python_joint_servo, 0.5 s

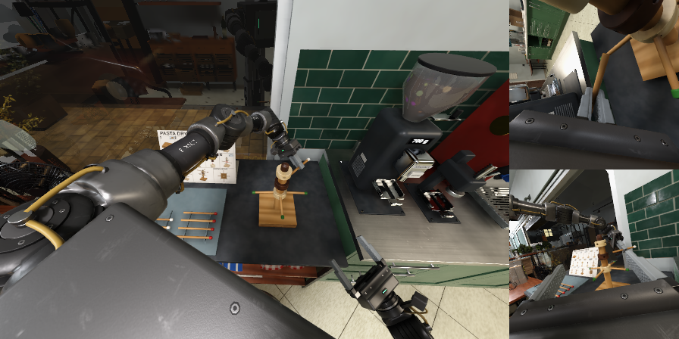R joints 22 55 -89 117 36 25 -144, 373 -131 1092, 48 84 24, 87 -50 0, 110. L joints 81 11 -120 34 -27 66 131, 670 99 1048, -16 -76 -63, 20 61 -77, 9. Torso joints 917. Base. Camera 120 36 1610, 58 31 -75, 47 -88 0
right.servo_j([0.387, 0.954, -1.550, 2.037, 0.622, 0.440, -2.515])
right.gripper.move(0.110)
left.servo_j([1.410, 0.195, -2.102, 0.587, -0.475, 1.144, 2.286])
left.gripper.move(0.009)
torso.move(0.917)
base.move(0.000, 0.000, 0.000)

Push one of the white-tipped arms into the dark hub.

right.servo_j([0.388, 0.955, -1.550, 2.037, 0.622, 0.440, -2.515])
left.servo_j([1.419, 0.245, -2.072, 0.703, -0.505, 1.065, 2.262])
left.gripper.move(0.000)
